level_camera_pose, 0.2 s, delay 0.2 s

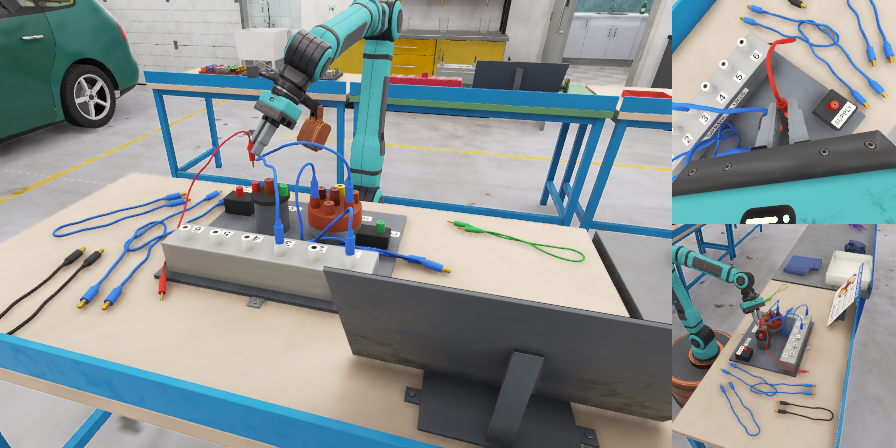R -175 293 831, -52 78 -34, -56 -1 83, 11. Base. Camera 485, 0 50 87, 100 0 0
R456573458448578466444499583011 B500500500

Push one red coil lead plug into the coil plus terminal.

R457579458448578466444499583000
